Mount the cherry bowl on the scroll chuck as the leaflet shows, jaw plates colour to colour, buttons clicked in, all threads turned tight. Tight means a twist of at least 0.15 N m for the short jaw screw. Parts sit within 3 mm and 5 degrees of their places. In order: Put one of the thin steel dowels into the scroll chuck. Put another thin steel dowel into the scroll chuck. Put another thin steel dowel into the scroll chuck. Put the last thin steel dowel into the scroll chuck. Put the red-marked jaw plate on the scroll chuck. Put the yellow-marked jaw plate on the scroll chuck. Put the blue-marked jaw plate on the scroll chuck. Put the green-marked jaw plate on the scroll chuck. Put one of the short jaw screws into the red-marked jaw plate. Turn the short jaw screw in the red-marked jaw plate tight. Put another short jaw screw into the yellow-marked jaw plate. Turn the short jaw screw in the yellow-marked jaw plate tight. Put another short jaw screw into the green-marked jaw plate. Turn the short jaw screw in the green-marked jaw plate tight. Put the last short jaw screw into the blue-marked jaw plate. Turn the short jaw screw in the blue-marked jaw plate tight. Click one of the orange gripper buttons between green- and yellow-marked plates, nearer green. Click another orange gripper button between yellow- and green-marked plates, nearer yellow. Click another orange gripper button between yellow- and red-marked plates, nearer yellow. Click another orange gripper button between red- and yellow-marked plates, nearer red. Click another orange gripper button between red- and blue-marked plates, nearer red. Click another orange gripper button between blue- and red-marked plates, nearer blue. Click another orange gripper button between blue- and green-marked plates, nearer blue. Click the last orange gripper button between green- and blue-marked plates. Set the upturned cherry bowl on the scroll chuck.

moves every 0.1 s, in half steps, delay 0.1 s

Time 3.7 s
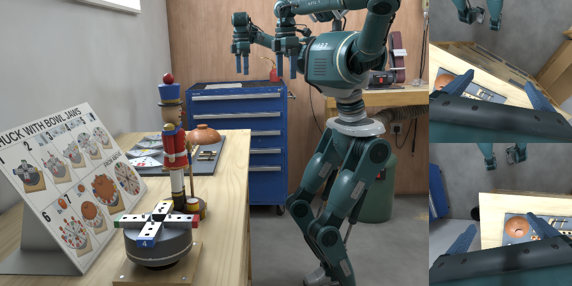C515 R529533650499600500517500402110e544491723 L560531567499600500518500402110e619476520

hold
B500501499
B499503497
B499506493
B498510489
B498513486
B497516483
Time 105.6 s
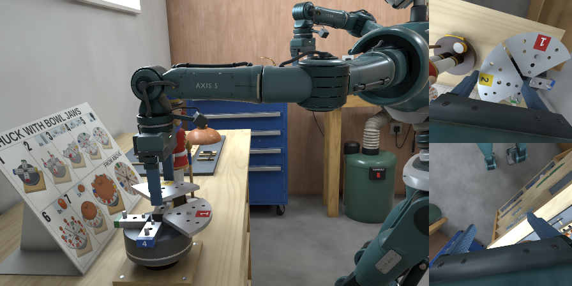C515 R579533588500600501439500421110e643491625 L470572422500600499488499401088e544520410

hold
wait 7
L500502500
L501504498
L501504498
L501504498
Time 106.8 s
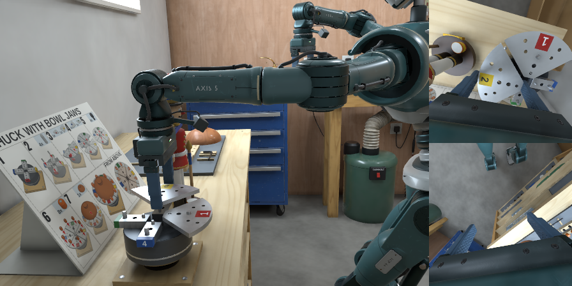C515 R579533588500600501439500421110e643491625 L470573422499600500488499401088e545520410

L501506498
L501510498
L500512500
L500512500
L500512500
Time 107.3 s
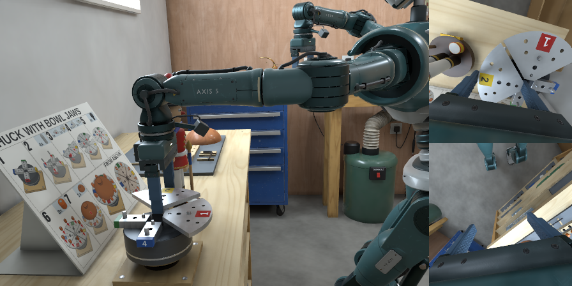C515 R579533588500600501439500421110e643491625 L470576421500600499488499401088e545520410

L500510500
L500506500
hold
hold
L500502500500500500510
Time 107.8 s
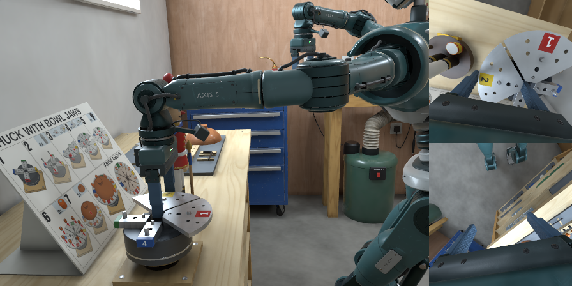C515 R579533588500600501439500421110e643491625 L470577421500600500488500401089e545520410

hold
hold
hold
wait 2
L500482500500502500500
L502466501500506500500
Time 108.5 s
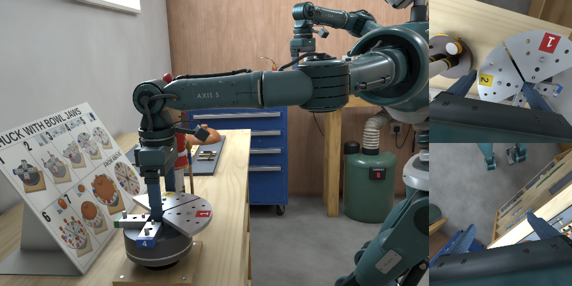C515 R579533588500600501439500421110e643491625 L470576421500600500488500401098e545520410

L510458503500520500500
L522464505500536500504
L549478509500558500500
L575490515500576500500
L596496519501586498500e574492447
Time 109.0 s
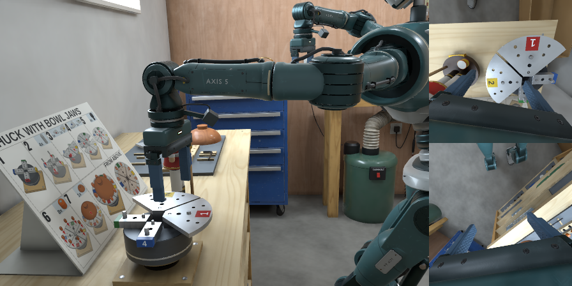C515 R579533588500600501439500421110e643491625 L480569423499600499450499413102e553518403

L607498521501590498500
L610498523500592497500
L610498523500592497500
L610498523501592498500e578494471
L612500522501590498500e584500473
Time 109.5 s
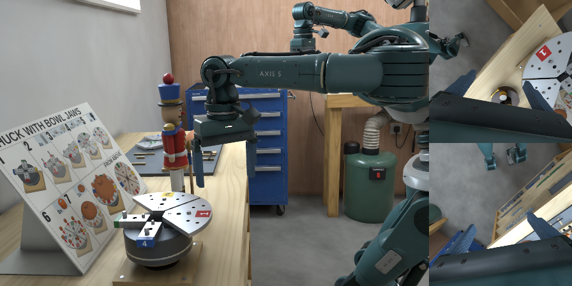C515 R579533588500600501439500421110e643491625 L508568429499600499403499477102e574515393

L612500522501580498500
L610500523500564497500
L608500523500544497500
L602500521501526498500e576504495
L583500516501512498500
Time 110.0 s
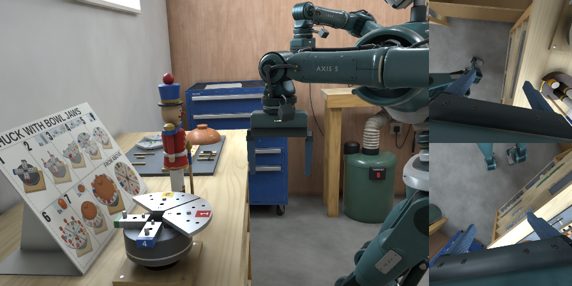C515 R579533588500600501439500421110e643491625 L535568435499600499404499527102e595515389

L560500513
L535502508
L520500504
L510500500
hold
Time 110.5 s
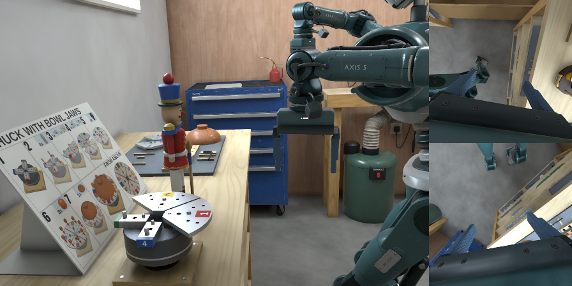C515 R579533588500600501439500421110e643491625 L545568437499600499404499529102e603515389

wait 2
B502499497
B508498489
B517495478
B526492466
B533488454
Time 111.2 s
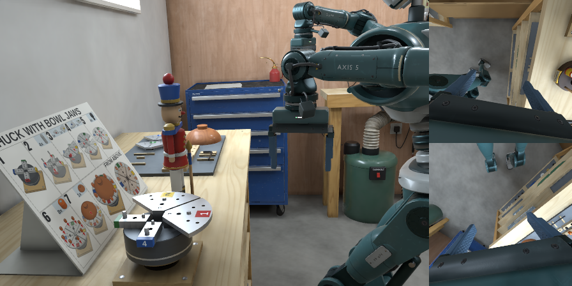C515 R580533594500600501435501424110e646491630 L539568444499600500406499533102e593515397

B540485444
B546483436
B551481429
B555479423
B557478420
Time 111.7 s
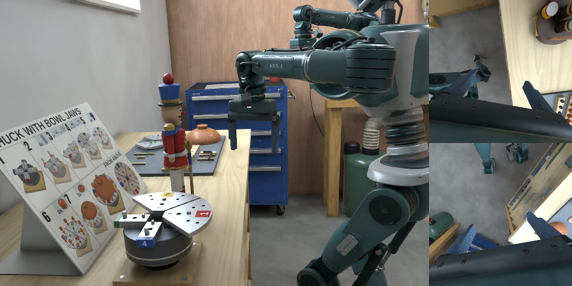C515 R591533631500600501418500442110e663491648 L514568497499600500417500555102e556515434

B558478419
B558478419
B556478421
B553479426
B549481432
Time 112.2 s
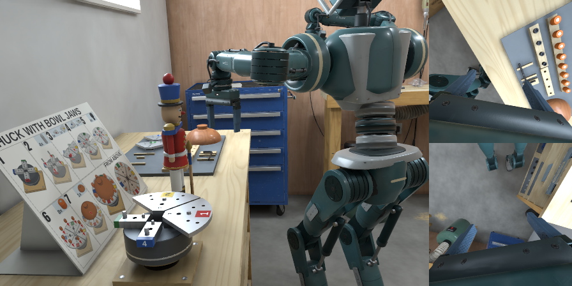C515 R615533669500600501405500468110e689491664 L503568562499600500436500577102e525515490

B543484439
B537487448
B530490458
B522493470
B513496482
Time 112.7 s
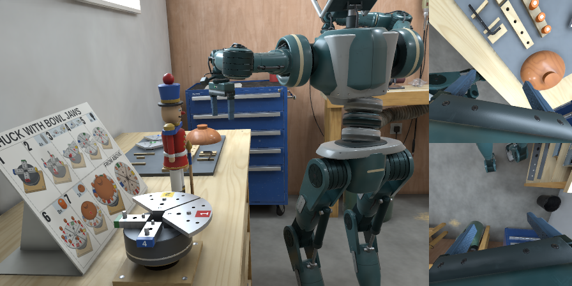C515 R634533687500600500401500484110e707491670 L506568600499600500450500586102e515515527

hold
hold
hold
hold
hold
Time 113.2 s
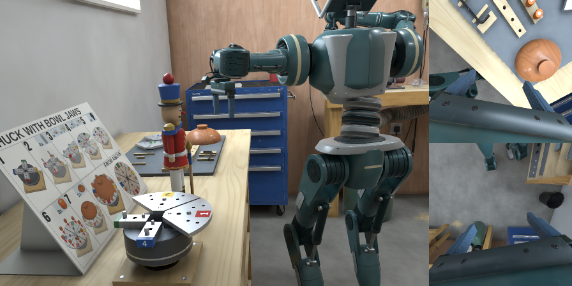C515 R636533688500600501401500486110e708491671 L506568604499600500451500587102e515515529

L484502507500504500500
L465506515500508500500
L440510526500516500500
L421512536500520500500
L408514543500522500500e453504552
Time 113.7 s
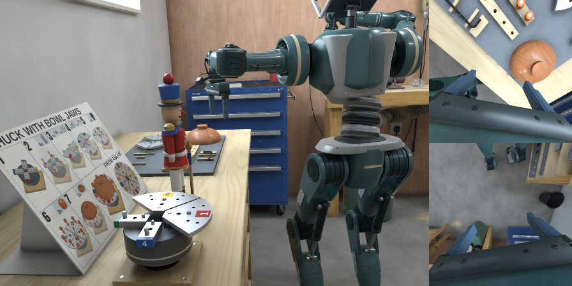C515 R636533688500600501401500486110e708491671 L497570608499600500459500591102e509515535

L404514545500524500500e453512554
L401514545500526500500
L401514545500526500500
L401516545500526500500
L401516545502524501500
